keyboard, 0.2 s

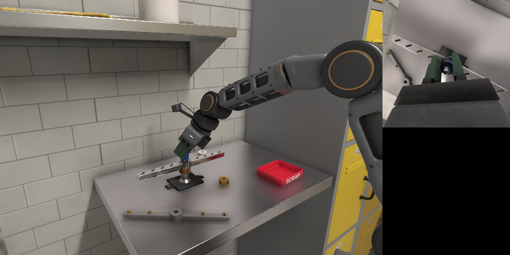R -30 290 712, -53 82 22, 38 0 92, 25. Base. Camera 400, 0 29 96, 100 1 0

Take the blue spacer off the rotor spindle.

> r25 x25
